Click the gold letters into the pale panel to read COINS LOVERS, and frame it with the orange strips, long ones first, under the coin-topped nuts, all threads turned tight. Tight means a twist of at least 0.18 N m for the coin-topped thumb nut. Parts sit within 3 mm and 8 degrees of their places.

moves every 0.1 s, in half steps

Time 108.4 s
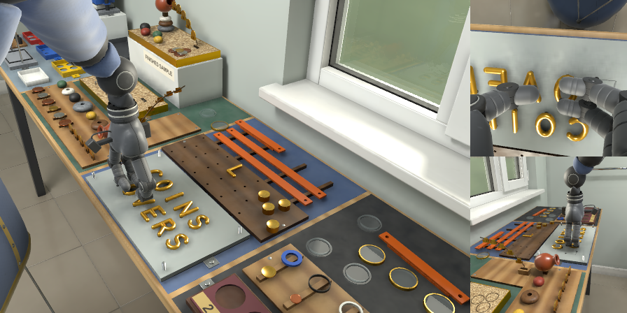C533 R450652446507599491442511581022t500477659i515522660m485522660e448512356

R550452528500500500500t500500499i500499500m500499500e483486507
R572468542502500500500t500501499i500498499m500498499e505502519
R589492551504500503500t500501500i500497500m500497500e523518532
R597500552504500503500t500501500i500499500m500498500
R595498552506500501500t500503499i500497499m500497499
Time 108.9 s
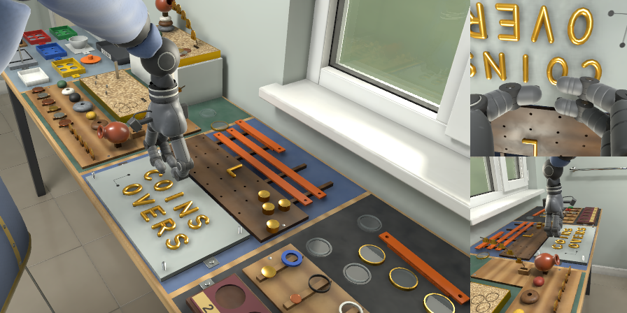C533 R470646457504600493442508581016t500480658i515519660m485518660e449513361

R593498552506500501500t500500499i500499500m500499500e528526537
R593500552506500501500t500502499i500498499m500498499e525526543
R593500554506500501500t500500501i500500501m500499500e527530543
R585504548506500501500m500500501e528532541
R572510540
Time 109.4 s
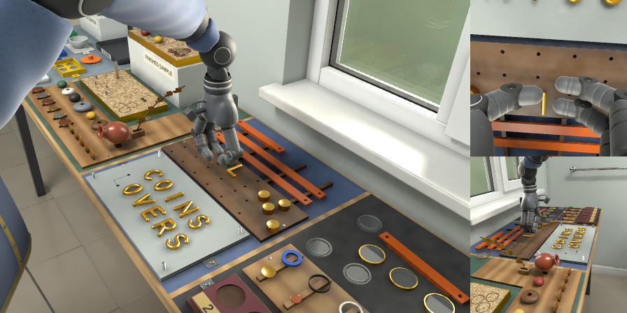C533 R495646471501600497442502581013t500481658i515517660m485517660e456520372

R548516528504498499500m500501500
R524522516
R505518505502500498500
R500510502
hold
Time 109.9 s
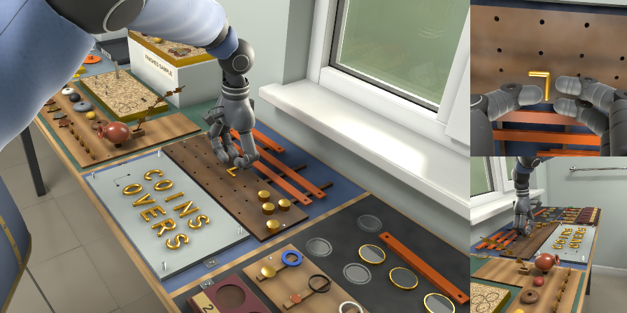C533 R502651475501600499441501581014t500481658i515518660m485518660e460525376

R498498502
hold
R498504500
R498512498500498500500
R498518498
